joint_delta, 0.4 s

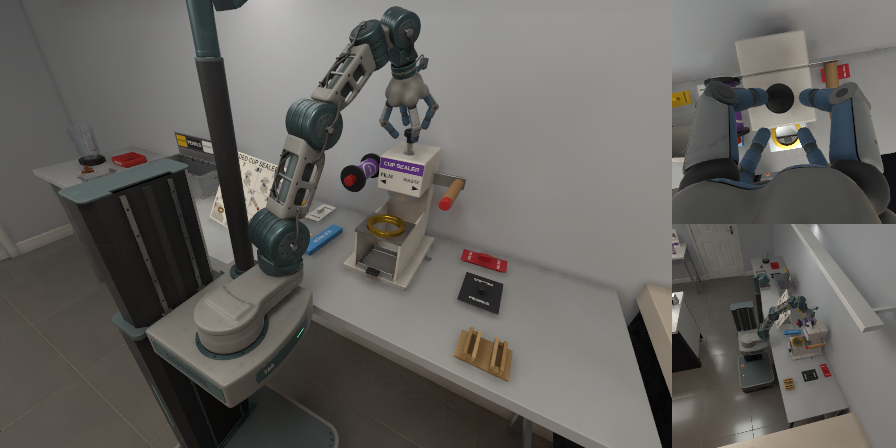R joints -86 15 17 40 24 98 103, 229 575 442, 9 43 -90, 59 -75 -30, 64, tips 0 -41 157, 40 0 157, 0 42 157, -42 0 157. Torso joints 593. Base. Camera 483 -282 647, -42 74 -52, 86 51 2

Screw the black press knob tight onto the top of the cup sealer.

R495568371626508512472507t500496500i505500500m500503500r497500500 B500500500
